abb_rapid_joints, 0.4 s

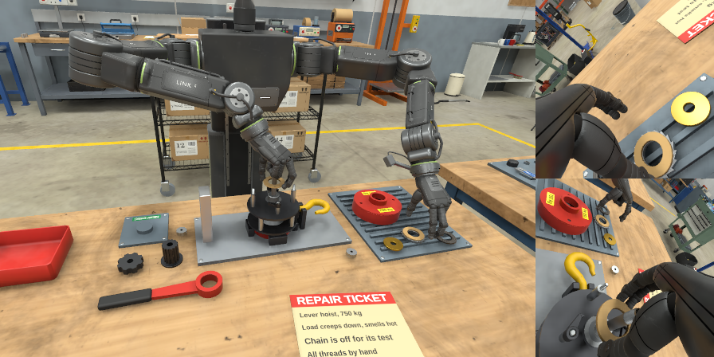R joints 99 33 -107 117 65 -47 45, 463 3 151, 0 0 -100, 64 76 0, 45, tips 13 6 105, 20 63 105, 6 64 105, -8 35 47, -18 35 43. L joints 95 62 -119 95 58 -37 54, 578 342 65, 1 0 -100, -100 0 -1, 76, tips 13 5 104, 20 -84 105, 6 -84 105, -9 -33 56, -18 -33 50. Torso joints 704. Base. Camera 1068 -187 508, -84 24 -49, 25 97 4
T_ROB_R: MoveAbsJ [99.2,33.4,-107.0,116.8,65.3,-46.5,45.4], vmax, fine, tool0;
T_ROB_R: g_MoveTo 45.1;
T_ROB_R: Set_thumb [12.9,5.6,104.5];
T_ROB_R: Set_index [19.8,63.1,105.4];
T_ROB_R: Set_middle [5.5,63.6,105.4];
T_ROB_R: Set_ring [-8.3,35.5,47.1];
T_ROB_R: Set_little [-18.3,35.4,42.9];
T_ROB_L: MoveAbsJ [94.8,61.9,-119.0,94.7,57.6,-36.8,53.9], vmax, fine, tool0;
T_ROB_L: g_MoveTo 75.8;
T_ROB_L: Set_thumb [12.9,4.8,104.5];
T_ROB_L: Set_index [19.7,-83.6,105.4];
T_ROB_L: Set_middle [5.6,-83.8,105.1];
T_ROB_L: Set_ring [-8.6,-33.5,55.5];
T_ROB_L: Set_little [-18.2,-32.9,49.7];
Set_torso [704.4];
Set_base [0.0,0.0,0.0];

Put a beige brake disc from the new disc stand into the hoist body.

T_ROB_R: MoveAbsJ [96.8,33.3,-107.8,116.4,61.8,-45.7,46.5], vmax, fine, tool0;
T_ROB_R: g_MoveTo 30.2;
T_ROB_R: Set_thumb [13.6,19.3,103.6];
T_ROB_R: Set_index [19.1,55.4,104.2];
T_ROB_R: Set_middle [5.5,57.1,104.0];
T_ROB_R: Set_ring [-8.4,35.6,46.8];
T_ROB_R: Set_little [-18.0,35.5,43.0];
T_ROB_L: g_MoveTo 76.0;
T_ROB_L: Set_thumb [12.8,4.7,104.5];
T_ROB_L: Set_index [19.7,-83.7,105.3];
T_ROB_L: Set_middle [5.5,-83.9,105.1];
T_ROB_L: Set_ring [-8.7,-33.4,55.6];
T_ROB_L: Set_little [-18.1,-32.9,49.4];
Set_base [0.1,-0.1,0.0];
